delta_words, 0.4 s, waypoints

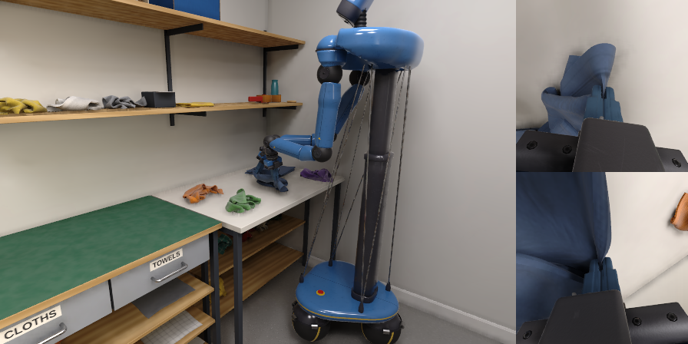R -1 489 1872, -48 87 -4, -68 -40 -61, 4. L 103 487 1728, 16 97 18, -87 22 -44, 4. Base. Camera 1383, 0 25 97, 100 -1 0

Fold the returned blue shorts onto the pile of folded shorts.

R left 24 down 28 near 32 tipaway 1 ccw 1 tipleft 2 open 1 L left 22 down 28 near 29 tipaway 1 ccw 6 tipright 4 close 4
